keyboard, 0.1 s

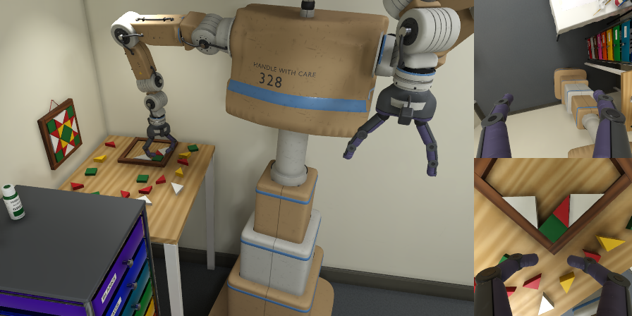R -287 786 1274, 0 100 0, 84 1 54, 41, tips 0 -29 130, 0 28 131. L 294 360 582, 0 100 0, -93 0 36, 126, tips 0 75 146, 0 -74 147. Base. Camera 840, 1 53 85, 100 -3 0

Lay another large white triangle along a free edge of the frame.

R> d13 f1 s26 e2
